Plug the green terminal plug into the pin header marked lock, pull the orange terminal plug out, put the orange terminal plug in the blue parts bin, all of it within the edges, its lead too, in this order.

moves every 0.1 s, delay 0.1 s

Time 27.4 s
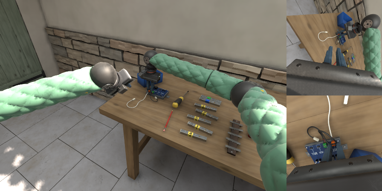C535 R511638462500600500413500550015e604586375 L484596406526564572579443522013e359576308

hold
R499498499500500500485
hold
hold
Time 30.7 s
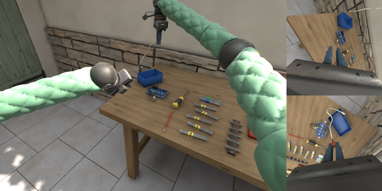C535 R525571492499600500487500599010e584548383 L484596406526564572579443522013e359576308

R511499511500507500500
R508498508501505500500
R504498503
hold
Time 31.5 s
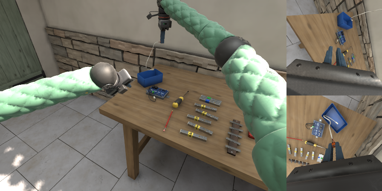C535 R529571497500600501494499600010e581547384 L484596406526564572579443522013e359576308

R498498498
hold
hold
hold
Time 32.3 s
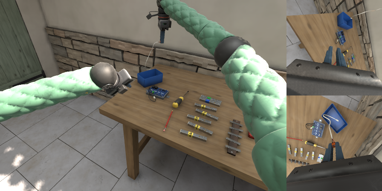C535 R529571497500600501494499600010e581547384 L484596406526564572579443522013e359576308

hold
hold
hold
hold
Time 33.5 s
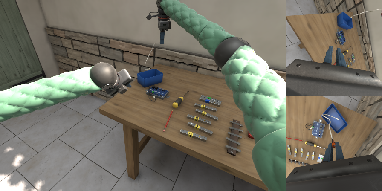C535 R528573496500600500495500600010e582548384 L484596406526564572579443522013e359576308

R499529498
R499534500500497500500
R498537502500494500500
R496538505500489500500
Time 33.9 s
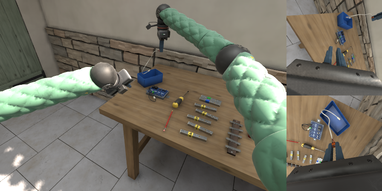C535 R528587497500600500492500600010e584554384 L484596406526564572579443522013e359576308

R495536507500485500500
R494535509501483500500
R494534510501482500500
R495534509500482500500
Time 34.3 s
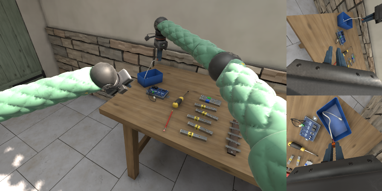C535 R526603501499600500471500596010e579561384 L484596406526564572579443522013e359576308

R495535508500483500500
R497532505501487500500
R498531502501491500500
R499529500501495500500
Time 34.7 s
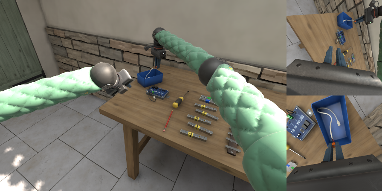C535 R525619505499600500450500587010e571566385 L484596406526564572579443522013e359576308

R498527499500497500500e468509500
R499529498e468509500
R499526498e469511499
R500526497e470513499
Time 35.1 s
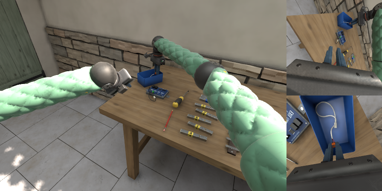C535 R524631505499600499447500585010e568570385 L484596406526564572579443522013e359575308

R500523496e470512498
R500518496
R500511496
R500504496
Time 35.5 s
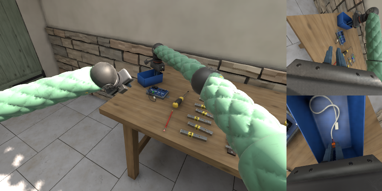C535 R524641505499600499447500585010e565575384 L484596406526564572579443522013e359576308

R499499496
hold
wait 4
R501497496
hold
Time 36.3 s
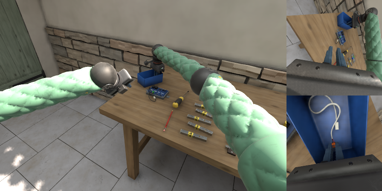C535 R524642506499600499447500585010e564576384 L484596406526564572579443522013e359576308

hold
hold
R499497496501500500510
hold
hold
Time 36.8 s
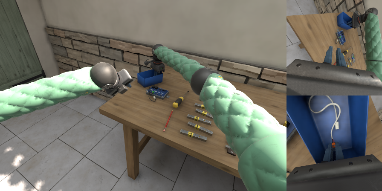C535 R524642506499600500447500585010e565576384 L484596406526564572579443522013e359576308

R500498496
R500493496
R500484496
R500471497
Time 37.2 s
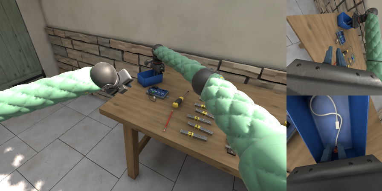C535 R524642505499600500447500585020e566576384 L484596406526564572579443522013e359576308

R500459497
R500451497
R499447496
R497446496e479472504
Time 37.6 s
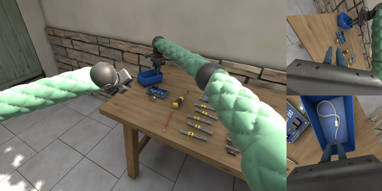C535 R525627505499600500447499585020e569570385 L484596406526564572579443522013e359576308

R494446494
R493446492500500500530
R492450491
R493458492
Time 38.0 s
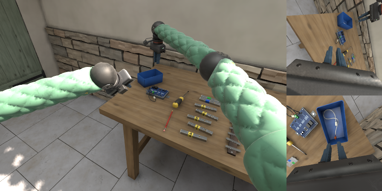C535 R523605504499600500447499585020e571560385 L484596406526564572579443522013e359576308

R493468493
R496480495
R498490497
hold
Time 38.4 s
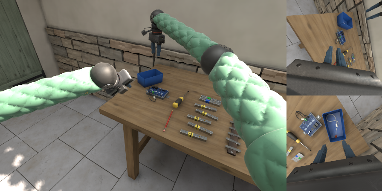C535 R520592502499600500447499585050e571554386 L484596406526564572579443522013e359576308

hold
hold
hold
hold
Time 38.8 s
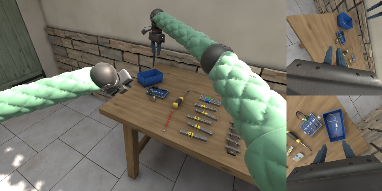C535 R520591502499600500447500585050e570554385 L484596406526564572579443522013e359576308

hold
hold
hold
hold
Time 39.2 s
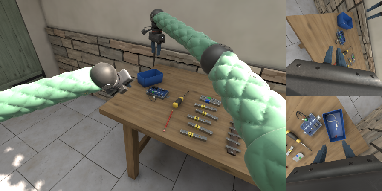C535 R520591502499600500447500585050e570554386 L484596406526564572579443522013e359576308

done
